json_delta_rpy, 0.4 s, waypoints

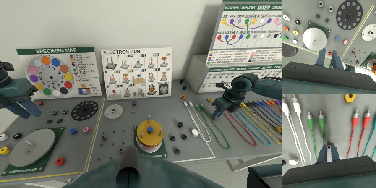R 384 -426 33, 0 0 -100, 20 -98 0, 13. L 344 342 190, 0 0 -100, 16 -99 0, 23. Base. Camera 112 -7 464, 73 -6 -68, -9 -100 0

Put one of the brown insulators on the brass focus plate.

{"right": {"position": {"x": -28.3, "y": 88.9, "z": 88.6}, "rotation": {"roll": -0.1, "pitch": -0.2, "yaw": -0.3}, "grip": 0.00}, "left": {"position": {"x": 0.1, "y": 0.2, "z": -0.1}}}
